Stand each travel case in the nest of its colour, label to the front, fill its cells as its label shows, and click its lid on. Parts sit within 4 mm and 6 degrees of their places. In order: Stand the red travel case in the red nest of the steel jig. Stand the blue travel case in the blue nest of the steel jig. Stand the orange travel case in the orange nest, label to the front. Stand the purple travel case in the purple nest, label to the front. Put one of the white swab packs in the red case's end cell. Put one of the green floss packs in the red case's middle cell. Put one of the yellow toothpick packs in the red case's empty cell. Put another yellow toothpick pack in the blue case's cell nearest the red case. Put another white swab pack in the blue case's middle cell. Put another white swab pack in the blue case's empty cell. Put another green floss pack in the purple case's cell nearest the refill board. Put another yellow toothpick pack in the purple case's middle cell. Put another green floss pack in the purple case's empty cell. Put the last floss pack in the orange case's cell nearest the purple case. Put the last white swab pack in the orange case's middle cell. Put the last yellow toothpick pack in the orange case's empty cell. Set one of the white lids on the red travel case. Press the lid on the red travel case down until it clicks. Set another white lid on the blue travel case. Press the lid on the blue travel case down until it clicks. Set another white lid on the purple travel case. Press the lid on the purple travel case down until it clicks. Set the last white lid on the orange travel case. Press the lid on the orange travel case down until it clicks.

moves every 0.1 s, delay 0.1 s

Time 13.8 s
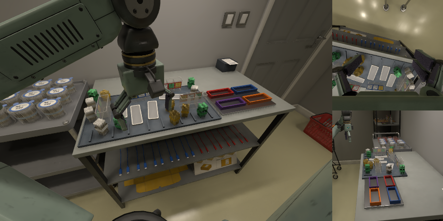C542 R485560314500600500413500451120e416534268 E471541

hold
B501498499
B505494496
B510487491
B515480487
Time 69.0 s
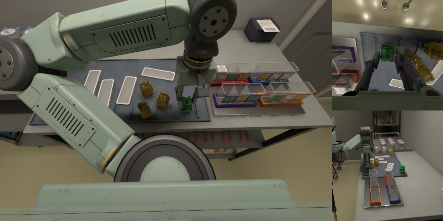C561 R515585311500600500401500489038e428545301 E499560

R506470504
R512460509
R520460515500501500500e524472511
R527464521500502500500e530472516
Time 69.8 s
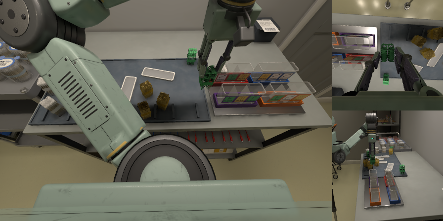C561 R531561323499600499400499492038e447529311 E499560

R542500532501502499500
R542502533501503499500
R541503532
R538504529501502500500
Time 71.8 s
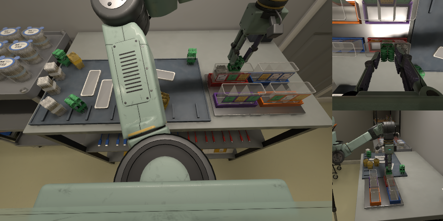C561 R562574348500600500400500496038e476532328 E499560

R500510500
hold
R500502500
hold
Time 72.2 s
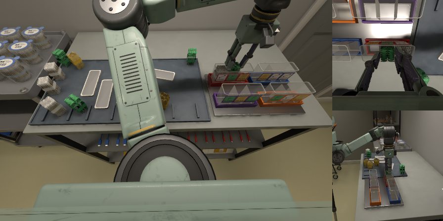C560 R562580348500600500400500496038e475534329 E499560

hold
R500501500500500500511
hold
hold
hold
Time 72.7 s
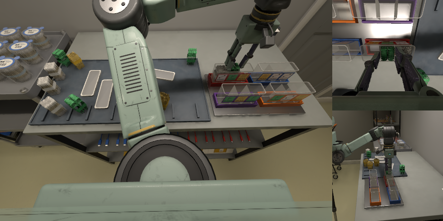C560 R562580348500600501400500496041e475534329 E499560

hold
hold
R496498500e497496497
R490495498
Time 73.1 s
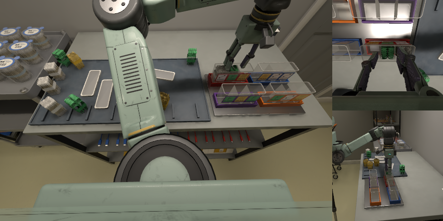C560 R562580348500600501400500496049e475534329 E499560

R478493495499498500506
R464493492499495500500
R454495490500492500500
R450497489500489500500
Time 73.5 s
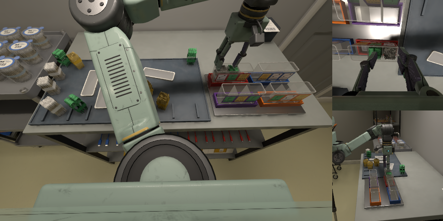C561 R550577345500600500400500491055e466533325 E499560

R450498489500488501500
R450499489499488501500
R449499489499487501500
R449500489499487500500e460504465
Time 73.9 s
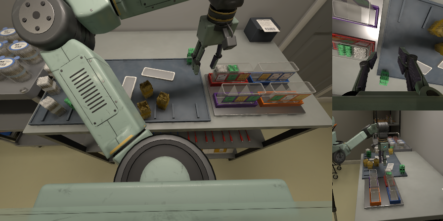C561 R528576340500600500404500474055e447534314 E499560

R450500489500488500500
R448500489500488501500
R450500489499488501500
R450501489499488500500
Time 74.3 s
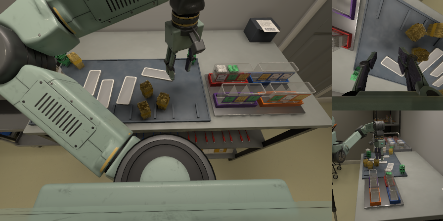C560 R507576335500600501410501456055e430537297 E499560

R449502489499489500500
R450502490500490501500e477509456
R459503491500493501500e485497456
R471504493e492493465
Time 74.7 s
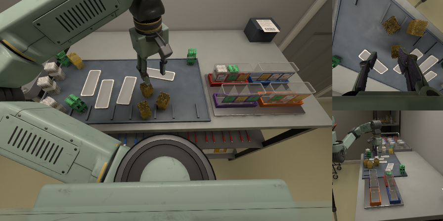C561 R485577330501600501418501443055e418543279 E499560

R484504497
R493502500
hold
hold
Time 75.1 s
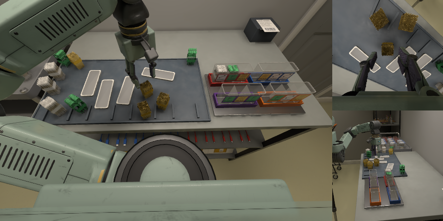C561 R479578329500600500419500442055e415542269 E499560

hold
R500507500
R499513500
R499516500
R500514500
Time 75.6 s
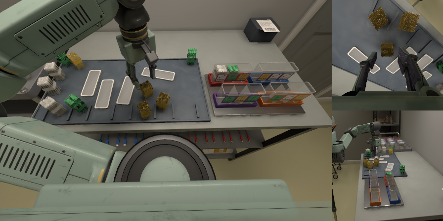C560 R479581329500600500419500442055e415543269 E499560

R500511500
R500507500
R500503500
hold
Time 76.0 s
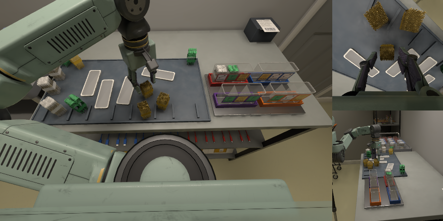C561 R479586329500600500419500442055e414545269 E499560

R500500500500500500481
hold
hold
hold
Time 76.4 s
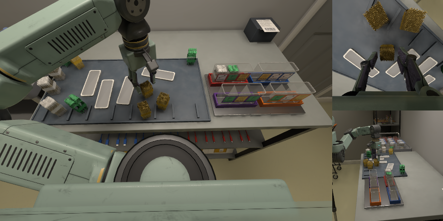C561 R479586329500600500419500442049e414546269 E499560

hold
hold
R500499500
R501492500
R503482501
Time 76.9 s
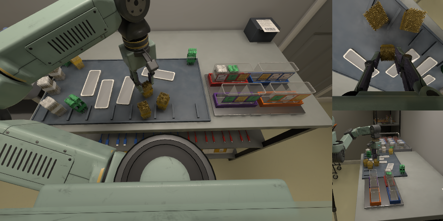C561 R479586329500600500419500442038e414546269 E499560

R510470502500501500500
R519462504500502500500e515473515
R530463506500504500500
R539469507500507500500
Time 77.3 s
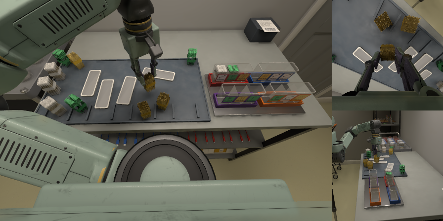C561 R483574330500600500418500443038e417538273 E499560

R545478508500509500500
R548483509500510500500
R549489510500510500500
R550492510500511499500e532496544
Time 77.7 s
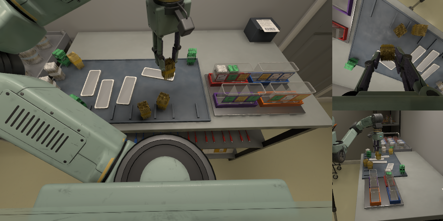C561 R501564333499600500412500453038e428528288 E499560

R550496510500510499500e533501544
R551498510500510500500e537498540
R551499510501510500500e540504541
R551500510501510499500e542507539
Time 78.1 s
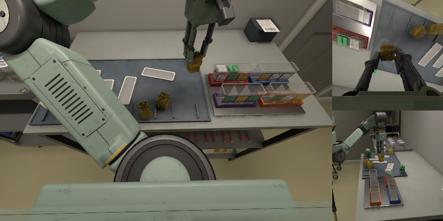C561 R523561338499600499405499467038e443526306 E499560

R550501510500510499500e543502530
R552501510500511499500e545497524
R552501510501510500500
R550501510501510500500
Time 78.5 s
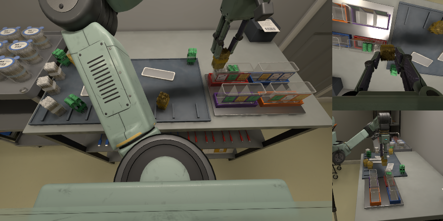C561 R545561342500600499402499483038e463527320 E499560

R548502510501508499500
R546503510500506499500
R536504508500503499500
R523505505
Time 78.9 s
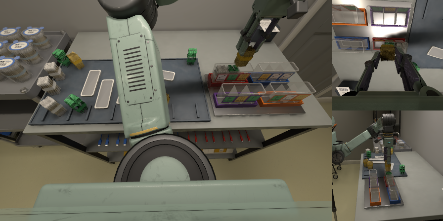C561 R566562347499600499400499495038e483527327 E499560

R510503503501500499500
hold
hold
hold
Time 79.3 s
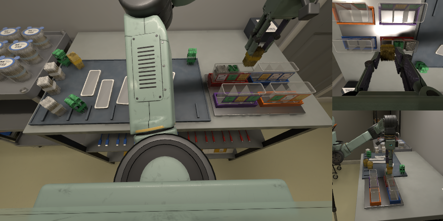C561 R573563348500600500400500496038e489528328 E499560

hold
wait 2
R499500500
hold
hold
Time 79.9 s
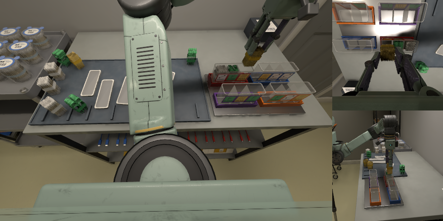C561 R572563348500600500400500496038e488528328 E499560

hold
R500504500
R500508500
R500512500
R500513500500501500500
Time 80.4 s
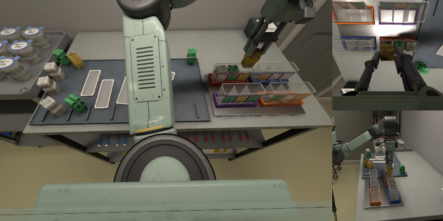C561 R572566348500600500400500496038e488528329 E499560

R500517501
R500520501
R500523501
R500523500
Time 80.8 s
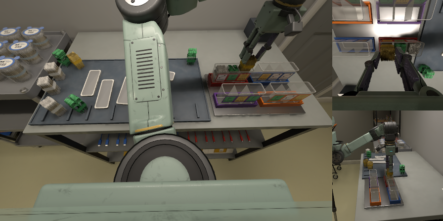C561 R572573348500600500400500496038e486531330 E499560

R500517500
R500509500
R500503500
R500501500
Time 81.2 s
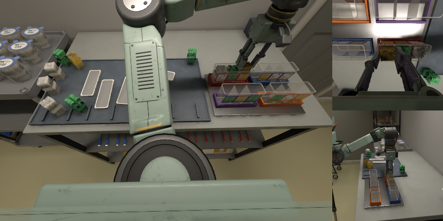C561 R572580348500600500400500496038e485535332 E499560

hold
hold
R500501500500500500511
hold
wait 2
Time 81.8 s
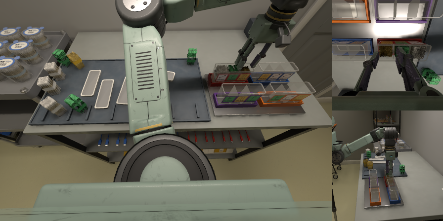C560 R572580348500600500400500496047e485535332 E499560

hold
hold
R497498499
R491495496
R480493492500496500506
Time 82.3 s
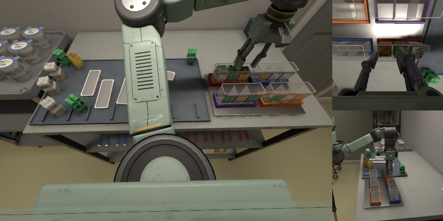C561 R571579348500600500400500496049e485535332 E499560

R468494487500491500500e467491488
R461495484500487500500e461497488
R462497484500484500500e464507492
R464498485499482500500e466507491
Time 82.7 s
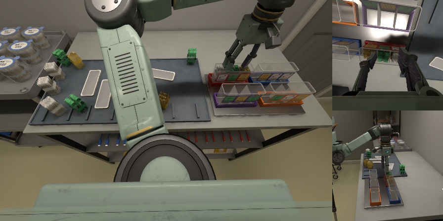C560 R558577342500600501402500482055e473533328 E499560

R464499486499482501500
R465499486499482501500
R466499486500482500500
R465500485500482500500
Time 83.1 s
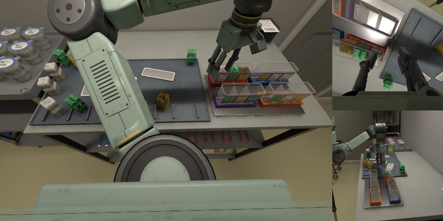C560 R543577336500600500410500456055e457534321 E499560

R465500485499483501500
R465500485499483500500
R465500486499483500500
R464500486499482500500
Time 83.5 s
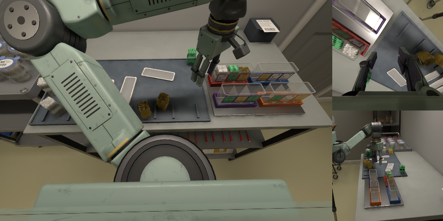C561 R528577329501600501424501435055e443533310 E499560

R465500486499482501500
R466501486499482501500
R465501486500482501500
R464501485500484500500e475504460
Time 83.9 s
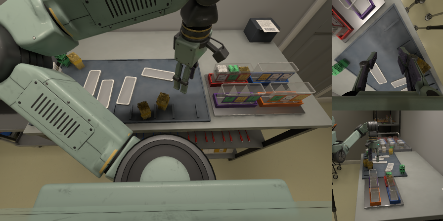C561 R512577323500600500445500417055e430535296 E499560

R461502484500485500500e474506454
R464503485499489500500e479504454
R474504489499495501500
R485503494
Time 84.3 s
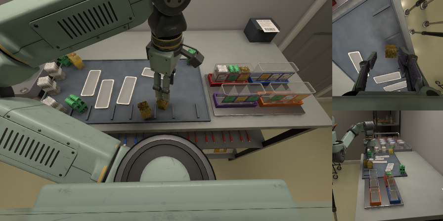C560 R497578316501600500462500408055e419537277 E499560

hold
R499501500
hold
R500500500500500500500
